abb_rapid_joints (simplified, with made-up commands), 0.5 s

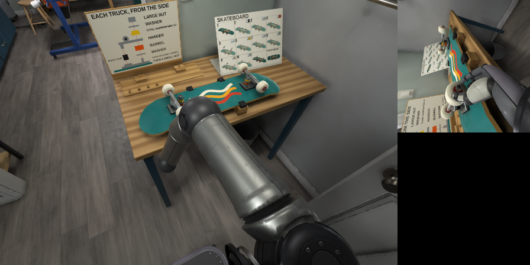R joints 99 -1 17 87 47 89 119, 587 -192 101, 88 -29 39, 3 -76 -65, 14, tips 13 20 105, 13 58 106, 6 36 62, -8 34 55. Torso joints 790. Base. Head -25 52. Camera 119 -33 636, 56 -26 -79, -42 -91 0
MoveAbsJ [98.5,-1.4,16.7,86.6,46.8,89.0,118.6], v10, fine, tool0;
g_MoveTo 14.4;
Set_thumb [12.7,20.3,104.7];
Set_index [12.9,58.3,105.5];
Set_middle [5.5,36.3,62.2];
Set_ring [-8.2,33.6,55.1];
Set_torso [789.9];
Set_base [0.0,0.0,0.0];
Set_head [-24.9,51.9];

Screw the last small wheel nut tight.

MoveAbsJ [98.9,-1.1,17.2,87.2,46.7,88.5,119.3], v10, fine, tool0;
g_MoveTo 1.0;
Set_thumb [12.7,29.7,104.8];
Set_index [13.9,47.7,105.7];
Set_middle [5.5,36.5,61.9];
Set_ring [-8.2,33.7,55.1];
Set_base [0.0,0.1,0.0];
